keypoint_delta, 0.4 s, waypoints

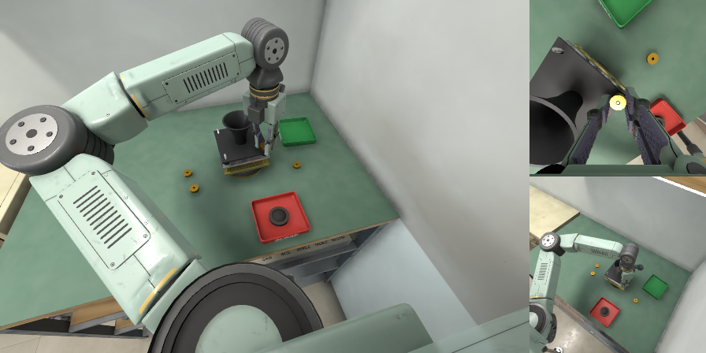R -1 403 430, 0 100 0, 87 0 -50, 24. Base. Head -15 52. Camera 520, 0 79 62, 100 0 0

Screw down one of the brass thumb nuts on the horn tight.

R500500500533500513467500487 B500500500
